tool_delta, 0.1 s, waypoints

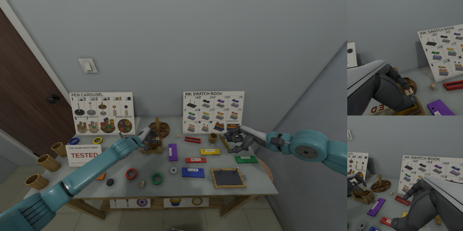R 227 404 291, -67 74 -1, -2 0 100, 33, tips 15 14 124, 15 80 126, 6 43 74. L -96 531 421, 56 79 26, 7 27 -96, 9, tips 17 -28 125, 16 -60 126, 7 -45 62. Base. Camera 652, 0 65 76, 100 0 0

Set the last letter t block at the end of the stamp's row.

R499500500499500501501t500499500i500499500m500500500 L495502505499500501491t500486496i502513495m500500500 B500500500
